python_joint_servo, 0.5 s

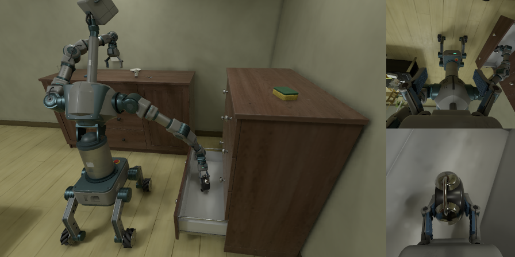R joints 33 59 -52 46 -110 61 -33, 151 -671 186, -58 -15 -80, -33 94 6, 50. L joints 170 1 -124 49 -23 115 -137, 567 32 941, -31 0 -95, 0 -100 0, 96. Torso joints 9. Base. Camera -880 -632 1240, 87 4 -50, 4 -100 -1
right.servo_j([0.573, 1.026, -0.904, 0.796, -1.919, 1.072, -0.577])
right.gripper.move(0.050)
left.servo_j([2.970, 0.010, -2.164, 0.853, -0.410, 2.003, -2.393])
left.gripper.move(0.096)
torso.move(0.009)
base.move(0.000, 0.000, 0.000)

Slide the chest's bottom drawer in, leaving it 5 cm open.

right.servo_j([0.567, 1.028, -0.905, 0.807, -1.919, 1.062, -0.567])
right.gripper.move(0.083)
left.servo_j([2.974, 0.016, -2.163, 0.860, -0.409, 2.001, -2.393])
